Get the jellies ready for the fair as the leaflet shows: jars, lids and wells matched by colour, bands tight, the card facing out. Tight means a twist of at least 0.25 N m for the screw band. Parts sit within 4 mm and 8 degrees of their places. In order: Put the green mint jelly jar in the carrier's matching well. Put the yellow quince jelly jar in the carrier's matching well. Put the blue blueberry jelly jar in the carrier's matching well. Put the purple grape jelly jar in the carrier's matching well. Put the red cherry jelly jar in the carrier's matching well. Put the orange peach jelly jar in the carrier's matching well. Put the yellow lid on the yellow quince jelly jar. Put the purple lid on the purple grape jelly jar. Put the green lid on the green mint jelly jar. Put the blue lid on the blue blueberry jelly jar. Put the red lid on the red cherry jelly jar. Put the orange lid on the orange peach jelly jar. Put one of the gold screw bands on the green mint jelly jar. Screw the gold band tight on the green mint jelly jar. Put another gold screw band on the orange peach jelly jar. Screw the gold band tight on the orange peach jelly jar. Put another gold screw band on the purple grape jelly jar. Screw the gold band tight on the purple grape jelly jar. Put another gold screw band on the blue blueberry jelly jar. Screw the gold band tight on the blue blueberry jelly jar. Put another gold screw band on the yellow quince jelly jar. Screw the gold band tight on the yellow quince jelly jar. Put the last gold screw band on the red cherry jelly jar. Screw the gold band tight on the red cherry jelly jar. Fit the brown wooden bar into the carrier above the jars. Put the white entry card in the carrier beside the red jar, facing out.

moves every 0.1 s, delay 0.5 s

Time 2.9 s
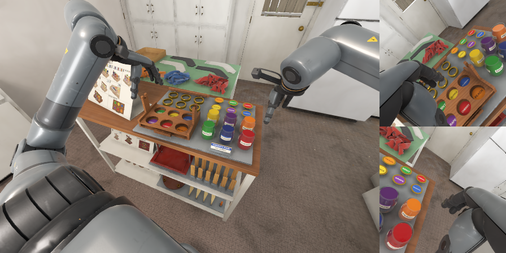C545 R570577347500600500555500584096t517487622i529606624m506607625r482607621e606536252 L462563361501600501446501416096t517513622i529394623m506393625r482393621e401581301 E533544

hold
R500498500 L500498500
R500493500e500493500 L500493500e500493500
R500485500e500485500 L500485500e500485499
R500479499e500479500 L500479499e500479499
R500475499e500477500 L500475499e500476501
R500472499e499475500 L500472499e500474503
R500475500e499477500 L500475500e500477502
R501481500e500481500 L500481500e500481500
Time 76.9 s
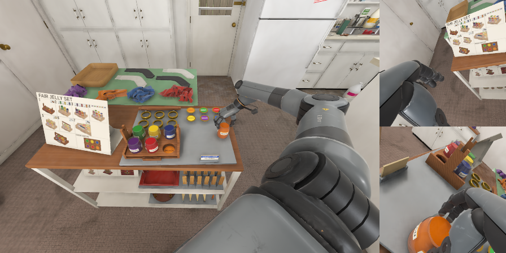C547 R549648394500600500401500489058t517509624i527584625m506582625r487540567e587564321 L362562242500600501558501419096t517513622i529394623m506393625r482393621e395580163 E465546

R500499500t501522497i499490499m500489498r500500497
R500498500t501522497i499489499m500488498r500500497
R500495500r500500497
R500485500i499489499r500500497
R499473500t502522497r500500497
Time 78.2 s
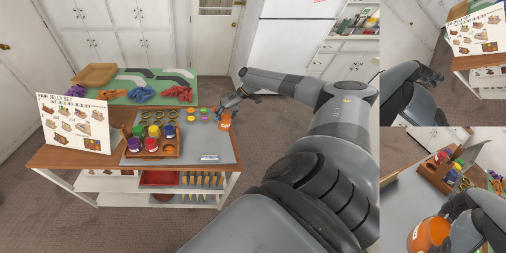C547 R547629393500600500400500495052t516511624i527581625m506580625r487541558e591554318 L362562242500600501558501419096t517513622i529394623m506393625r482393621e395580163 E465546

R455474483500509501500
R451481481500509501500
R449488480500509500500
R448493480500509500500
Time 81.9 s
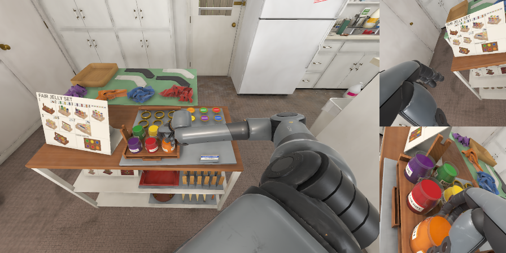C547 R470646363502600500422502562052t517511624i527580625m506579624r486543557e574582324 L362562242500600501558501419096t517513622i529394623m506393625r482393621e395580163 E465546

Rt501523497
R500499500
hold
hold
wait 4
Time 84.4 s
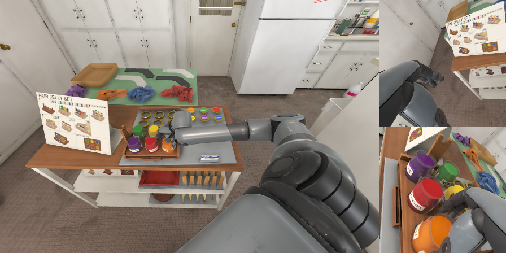C547 R470647363502600500422502562074t517501624i528591625m506592625r487542563e574583324 L362562242500600501558501419096t517513622i529394623m506393625r482393621e395580163 E465546

R506459507
R515462516
R524470526500499500500
R531483533
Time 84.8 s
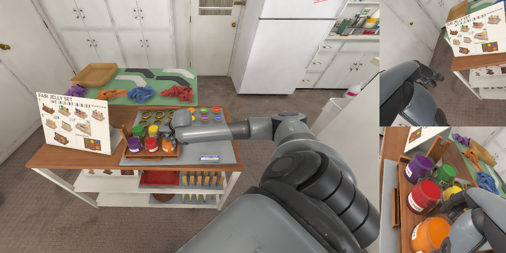C547 R470644363502600499422502562073t517502624i528592625m506592625r487540566e575582324 L362562242500600501558501419096t517513622i529394623m506393625r482393621e395580163 E465546

R535494537500499501500
R535500537
R535500537
R535501537
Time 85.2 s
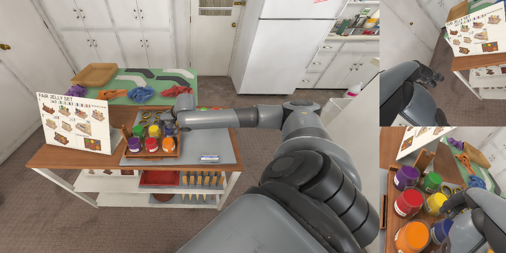C547 R475629368502600500422502562073t517502624i528592625m506592625r487540566e579572326 L362562242500600501558501419096t517513622i529394623m506393625r482393621e395580163 E465546

R535503537500500500500
R534509536500499501500e499497501
R533516534
R528527529
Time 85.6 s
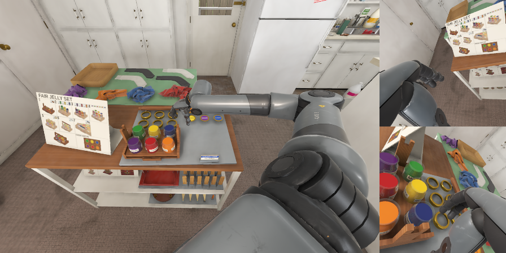C547 R489626384501600500421501561073t517502624i528592625m506592625r487540566e584563324 L362562242500600501558501419096t517513622i529394623m506393625r482393621e395580163 E465546

R522537522
R515544515
R508546508501499500500
R503538503
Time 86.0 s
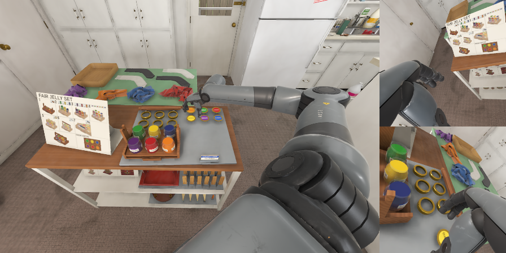C547 R504629400500600500420500560073t517502624i528592625m506592625r487540566e585560324 L362562242500600501558501419096t517513622i529394623m506393625r482393621e395580163 E465546

R501527500
R500514499
hold
R500500500
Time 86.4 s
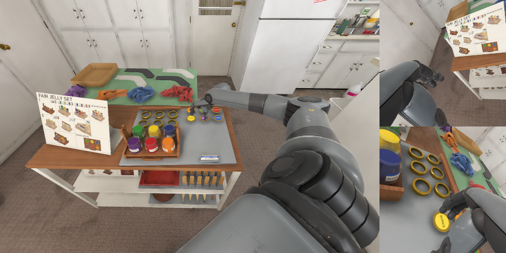C547 R513645409499600499420500560073t517502624i528592625m506592625r487540566e581569325 L362562242500600501558501419096t517513622i529394623m506393625r482393621e395580163 E465546

hold
hold
hold
hold
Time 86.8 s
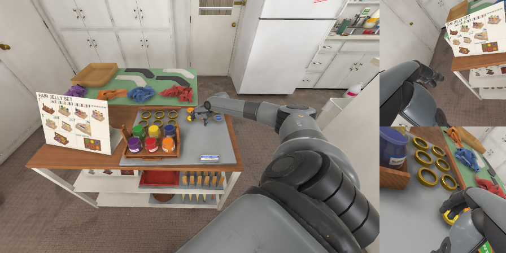C547 R513655409499600500420499560073t517502624i528592625m506592625r487540566e577576325 L362562242500600501558501419096t517513622i529394623m506393625r482393621e395580163 E465546

hold
R499500500
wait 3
B504500500
B515500500
B530500500
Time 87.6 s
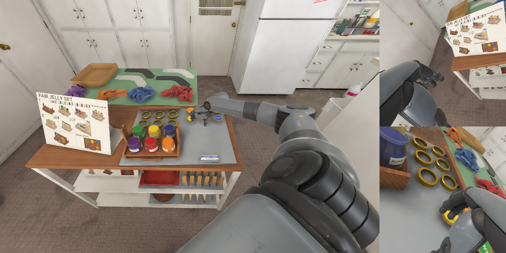C547 R513655410499600500420499560073t517502624i528592625m506592625r487540566e577576325 L362562242500600501558501419096t517513622i529394623m506393625r482393621e395580163 E465546

B541500501
R497504504499500500500 B544500501
B538500501
B523500501
hold
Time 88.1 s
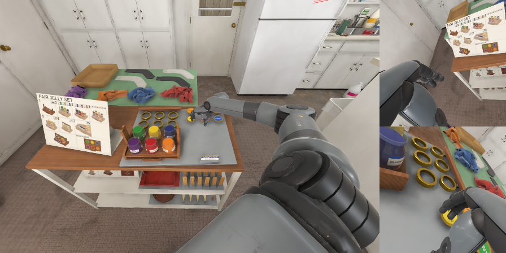C547 R512654410499600501420499560073t517502624i528592625m506592625r487540566e576576327 L361562242499600501558501419096t517513622i529394623m506393625r482393621e394580164 E465546

hold
hold
hold
hold
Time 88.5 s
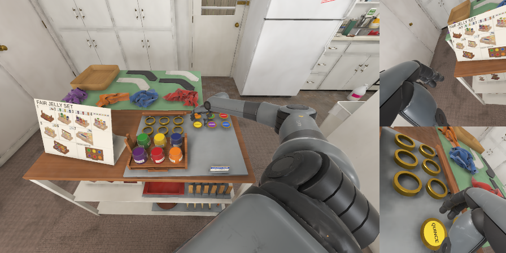C547 R514656409499600500420500560073t517502624i528592625m506592625r487540566e579575323 L362563241500600500558500418096t517513622i529394623m506393625r482393621e396580161 E465546

hold
R500500500
hold
hold
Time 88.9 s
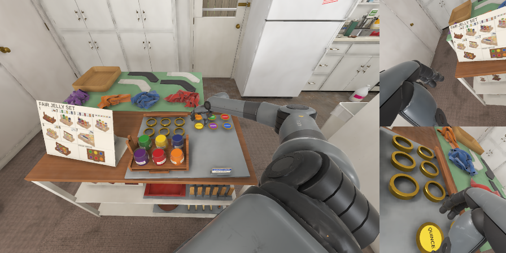C547 R513654410499600501420499560073t517502624i528592625m506592625r487540566e576576327 L361562242499600501558501419096t517513622i529394623m506393625r482393621e394580164 E465546

hold
R500507501
R500513500
R501515499
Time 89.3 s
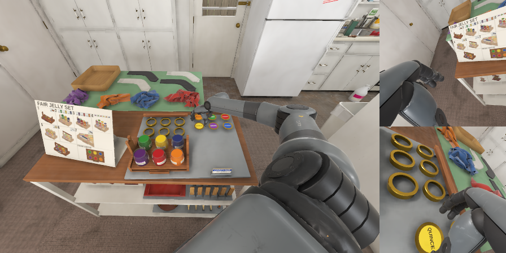C547 R513655409499600500420499560073t517502624i528592625m506592625r487540566e578576324 L362562242500600500558500419096t517513622i529394623m506393625r482393621e395580162 E465546

R501515499501500500500
R501514499
R500510500
R499505500
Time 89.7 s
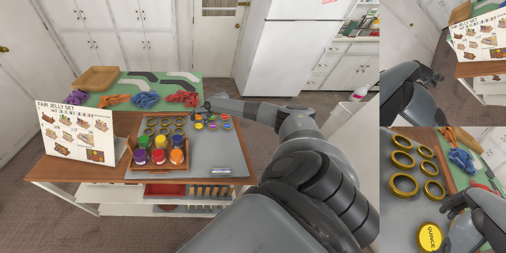C547 R513656409499600500420499560073t517502624i528592625m506592625r487540566e577576325 L362562242500600501558501419096t517513622i529394623m506393625r482393621e395580163 E465546

hold
hold
hold
Rt500505500i499495500m500494500
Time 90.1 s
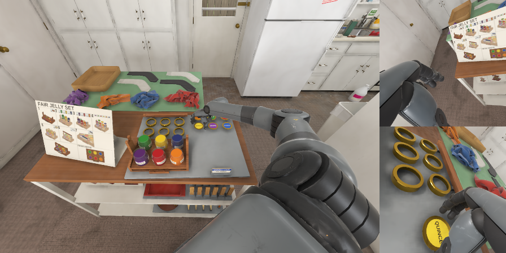C547 R513663409499600501420499560073t517502624i528592625m506592625r487540566e575580325 L362562242500600501558501419096t517513622i529394623m506393625r482393621e395580163 E465546

Rt500510500i499490500m500490500
Rt500504500i500498500m500498500
Ri500499500m500499500
R501499500
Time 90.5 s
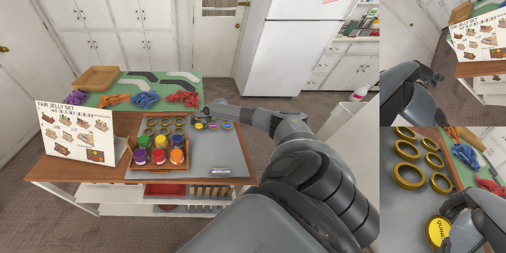C547 R513664409499600501420499560073t517502624i528592625m506592625r487540566e574581325 L362562242500600501558501419096t517513622i529394623m506393625r482393621e395580163 E465546

Rt500504500i500497500m500496500r500500499
Ri500497500r500500497
Ri500496500m500497500r500500501
Rt500502500i500499500m500498500r500500501
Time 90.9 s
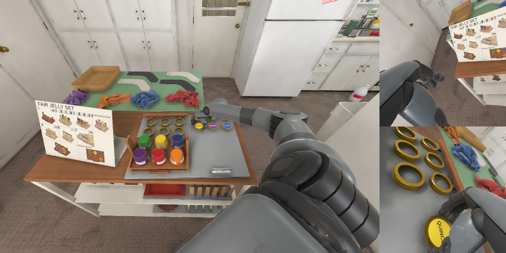C547 R513664409499600501420499560060t517508624i527585625m506585625r487540566e574581325 L362562242500600501558501419096t517513622i529394623m506393625r482393621e395580163 E465546

Rt500504500i500499500r500500499
Rt500505500i500498500m500497499r500500497
Rr500500497
Rr500500497
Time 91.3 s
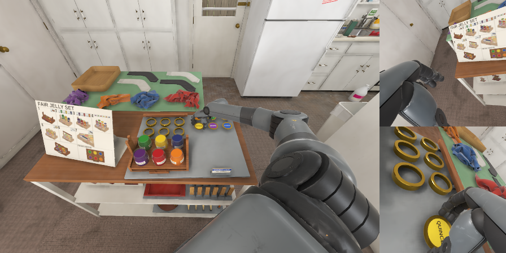C547 R513664409499600501420499560059t517509624i527584625m506584625r487540565e574580325 L362562242500600501558501419096t517513622i529394623m506393625r482393621e395580163 E465546

hold
hold
hold
Rt501505500r500501499
hold
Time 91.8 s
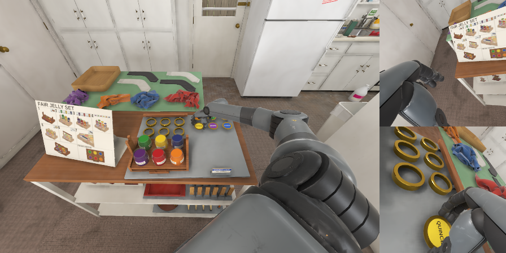C547 R513664409499600501420499560058t516509624i527584625m506583624r487540563e574580325 L362562242500600501558501419096t517513622i529394623m506393625r482393621e395580163 E465546

hold
R499491500
R498479499
R496466497500502500500t500504500i500497500m500497500
R492458493500503500500t499499500i500499500m500500501r500500506
R486457489500504500500
R488474491r500499505
Rt500499500
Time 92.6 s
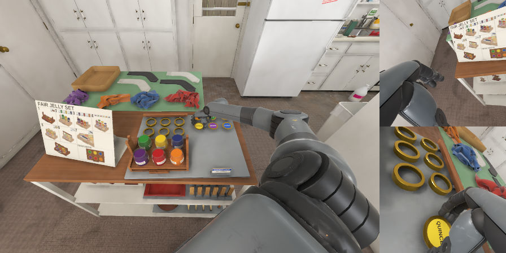C547 R513662409499600501420499560055t517511624i527583625m506582624r487541561e575580325 L362562242500600501558501419096t517513622i529394623m506393625r482393621e395580163 E465546

R499500500
hold
hold
hold
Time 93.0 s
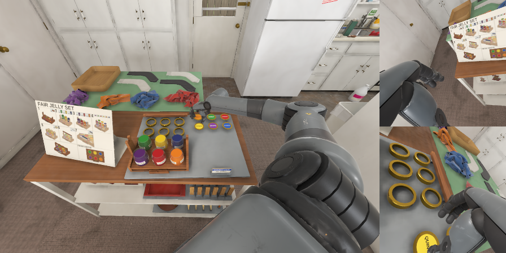C547 R510646406499600501422499563052t517513624i527581625m506581625r487541565e581571324 L362562242500600501558501419096t517513622i529394623m506393625r482393621e395580163 E465546

R505501503t500496500i500504500m500504500
R510505507500499500500t500490500i501509500m500509500
R511514508500497500500i501509500m500509500
R510521507500497500500
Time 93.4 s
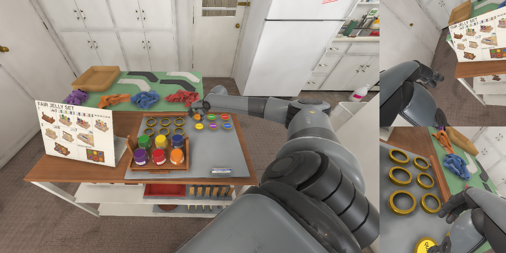C547 R508643405499600501423499563053t517512624i527581625m506581625r487540567e582570324 L362562242500600501558501419096t517513622i529394623m506393625r482393621e395580163 E465546

R507521505500498500500
R503516502t500499500i500501500
R501508500500499500500m500501500
hold
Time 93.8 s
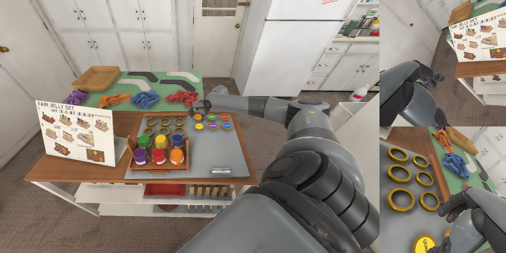C547 R510644407499600501422499563061t517508624i527585625m506585625r487540567e582570324 L362562242500600501558501419096t517513622i529394623m506393625r482393621e395580163 E465546

hold
hold
R500507500
R500515500
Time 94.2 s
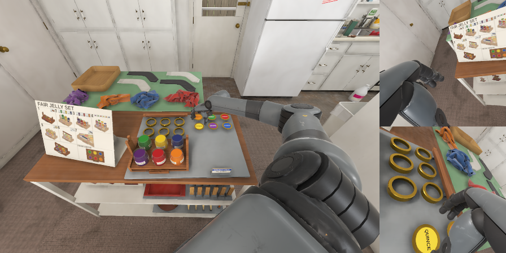C547 R513653409499600501420499560072t516502624i528591625m506591625r487540567e579575324 L362562242500600501558501419096t517513622i529394623m506393625r482393621e395580163 E465546

R500521499
R500522499501500500500
R500519500
R501512500
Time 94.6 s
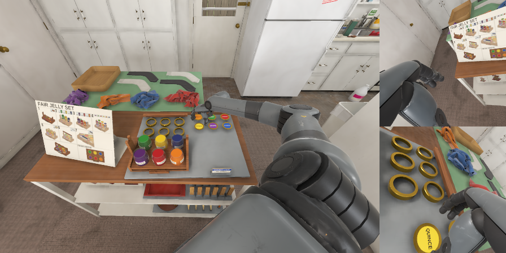C547 R513653409499600501420499560073t516502624i528591625m506592625r487540567e579575325 L362562242500600501558501419096t517513622i529394623m506393625r482393621e395580163 E465546

R500506499
hold
R500500500
hold
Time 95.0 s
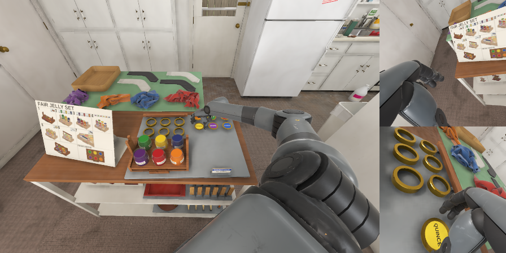C547 R513662409499600501420498560073t516502624i528591625m506592625r487540567e576580324 L362562242500600501558501419096t517513622i529394623m506393625r482393621e395580163 E465546

Rt500502500i500498500m500497500
Rt500507500i499492500m500492500
Rt500501500i500499500m500499500
Rt500504500i500499500m500499499r500500498
Ri500497500m500496500r500500499
Rt500503500m500495500r500500501
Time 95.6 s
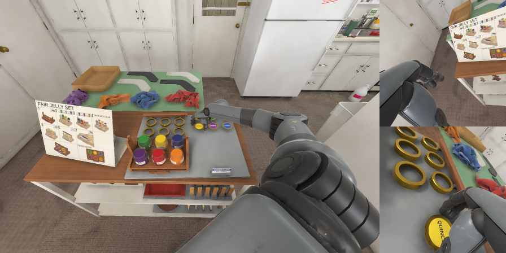C547 R513665409499600502420498560073t516502624i528591625m506591625r487540567e575581324 L362562242500600501558501419096t517513622i529394623m506393625r482393621e395580163 E465546

Rt500504500i500496500m500495500r500500501
Rt500499500i500501500m500499500
Rt500504500i500499500m500498500r500500499
Rr500500497
Ri500498500
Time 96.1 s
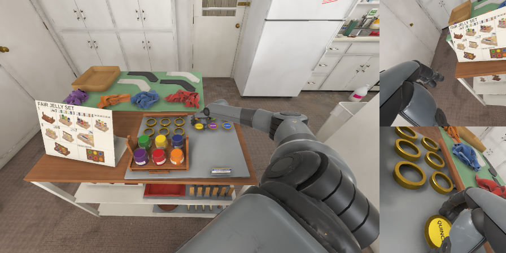C547 R513664409499600502420498560063t517507624i527587625m506586624r487540566e575581324 L362562242500600501558501419096t517513622i529394623m506393625r482393621e395580163 E465546

Rt500504500i500498500m500497500r500500497
Rr500500497
Ri500498500m500497499
Rt501505500r500501498
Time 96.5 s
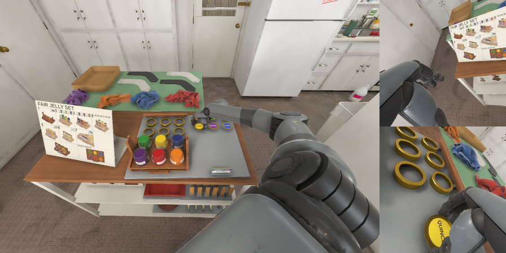C547 R513665409499600502420498560060t517508624i527584625m506584625r487540566e575581324 L362562242500600501558501419096t517513622i529394623m506393625r482393621e395580163 E465546

hold
hold
R500490500
R499479499
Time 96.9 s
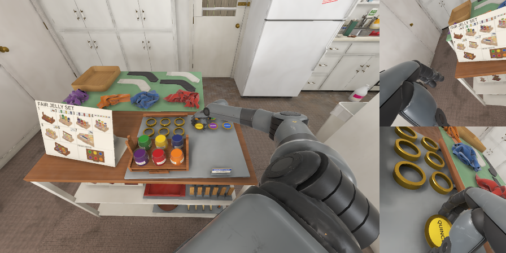C547 R513665409499600502420498560059t516508624i527584625m506583625r487540562e575581324 L362562242500600501558501419096t517513622i529394623m506393625r482393621e395580163 E465546

R496466497500502500500
R491457493500503500500
R485454489500504500500e515473499
R479456484499504500500
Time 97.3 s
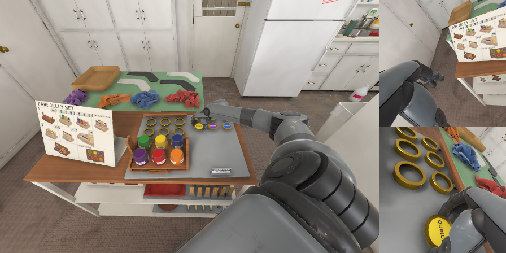C547 R513664409499600501420498560058t517509624i527583625m506583624r487541561e575581324 L362562242500600501558501419096t517513622i529394623m506393625r482393621e395580163 E465546

R473463479499505500500
R469470476500505500500t499504500
R464477472500505501500
R462483470499505501500
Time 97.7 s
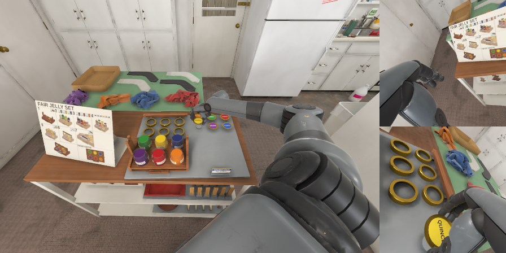C547 R511648407499600502422498562058t517509624i527583625m506583624r487541561e580574324 L362562242500600501558501419096t517513622i529394623m506393625r482393621e395580163 E465546

R461489469499504500500
R460493469500504500500
R459497468500505500500
R459498468500505500500
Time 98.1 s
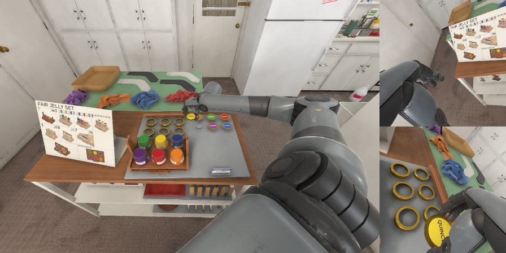C547 R499633397499600502427498568058t517509624i527583625m506583624r487541561e584567323 L362562242500600501558501419096t517513622i529394623m506393625r482393621e395580163 E465546

R460499468500504500500
R463500470500504500500e475517507
R470500476500503500500
R479499484500502500500
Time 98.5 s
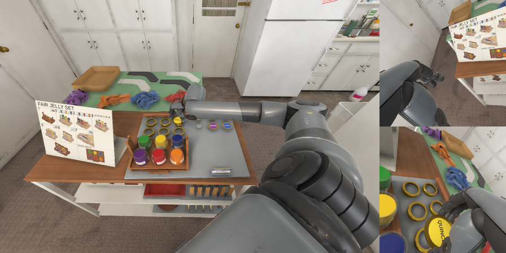C547 R482629383499600501432499573058t516509624i527583625m506583624r487541561e581571324 L362562242500600501558501419096t517513622i529394623m506393625r482393621e395580163 E465546

R489500492
hold
R501500500
hold
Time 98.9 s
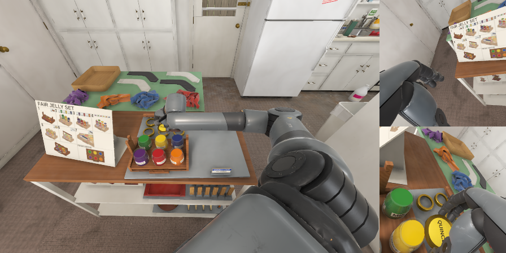C547 R465629369499600501437499577058t516509624i527583625m506583624r487541561e571580327 L362562242500600501558501419096t517513622i529394623m506393625r482393621e395580163 E465546

hold
hold
R500511500
R499522501
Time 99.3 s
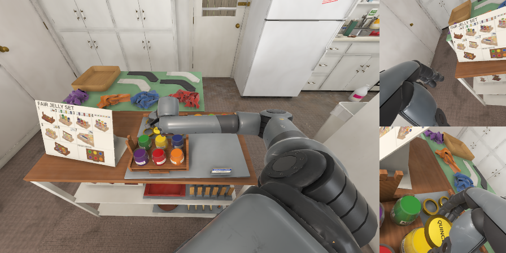C547 R461628367500600501438499578058t516509624i527583625m506583624r487541561e566582328 L362562242500600501558501419096t517513622i529394623m506393625r482393621e395580163 E465546

R499529501500501501500
R499530500
R500524499
R500514500500500500500
hold
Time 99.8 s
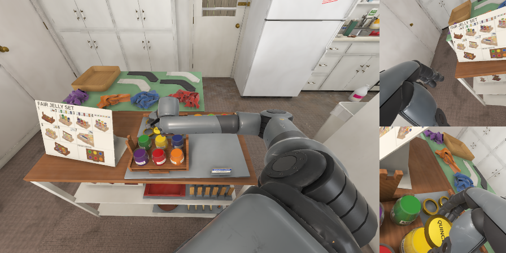C547 R461630367500600501438499578058t516509624i527583625m506583624r487541561e566583328 L362562242500600501558501419096t517513622i529394623m506393625r482393621e395580163 E465546

R500502499
hold
Rt501504500m500498500
Rt501503500
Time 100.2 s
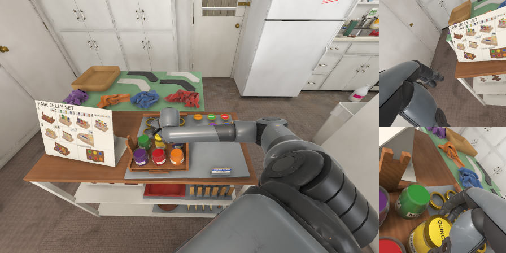C547 R461642367499600501438498579058t516509624i527583625m506583624r487541561e565588325 L362562242500600501558501419096t517513622i529394623m506393625r482393621e395580163 E465546

Rt500501500i500499500m500499500
Rt500499500i500501500m500501500
Ri500502500
Rt500498500i500503500m500502500
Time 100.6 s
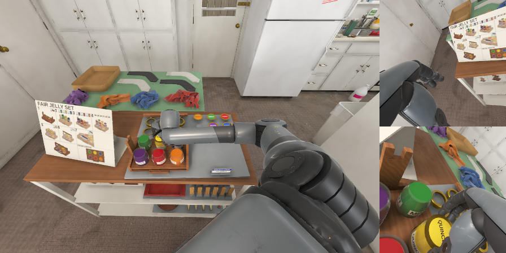C547 R461644367499600501438499579058t517509624i527583625m506583624r487541561e564589325 L362562242500600501558501419096t517513622i529394623m506393625r482393621e395580163 E465546

Rt500497500i500503500m500503500
Rt500494500i501506500m500507500r500500501
Rt500496500r500499503
Rr500499504
Rr500499504
Rr500500503
R500499500
R501497500
R503490502
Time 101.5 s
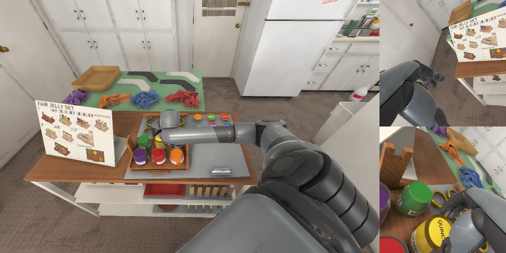C547 R461644367499600501438499579071t516503624i528590625m506590624r487541562e565589325 L362562242500600501558501419096t517513622i529394623m506393625r482393621e395580163 E465546

R508483505
R522479512500498500500e519478503
R535480519500497500500
R543487523500497500500
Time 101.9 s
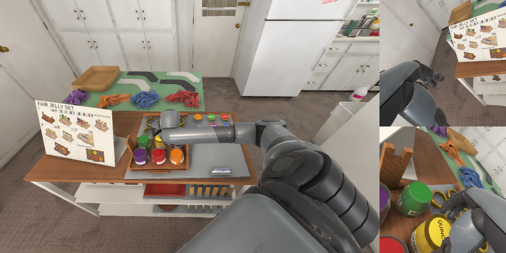C547 R461644367499600501438499579073t516502624i528591625m506591624r487540566e564589325 L362562242500600501558501419096t517513622i529394623m506393625r482393621e395580163 E465546

R546493525500496500500
R546497526500495500500
R545499526499496500500
R546500525499496500500
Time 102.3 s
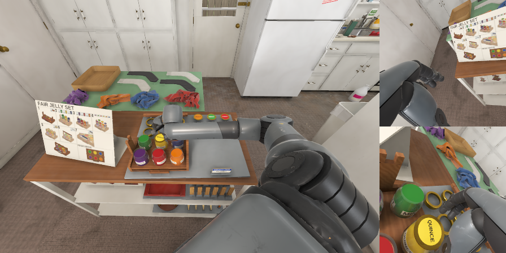C547 R465637369499600501437499578073t516502624i528591625m506591624r487540566e569584326 L362562242500600501558501419096t517513622i529394623m506393625r482393621e395580163 E465546

R546500525500496500500
R547502525500496500500
R547503525500496500500
R546506525500496499500
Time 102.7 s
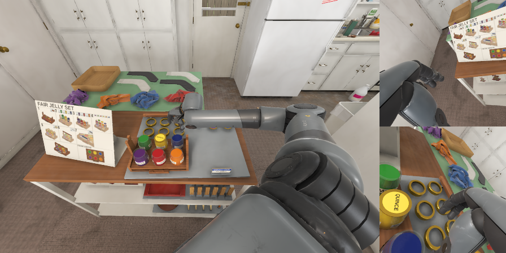C547 R484633380499600501433498574073t516502624i528591625m506591624r487540566e582572323 L361562242500600501558501419096t517513622i529394623m506393625r482393621e395580163 E465546

R544509525500496499500
R543514524500496500500
R541520522500496500500
R535529518500495500500e493518504
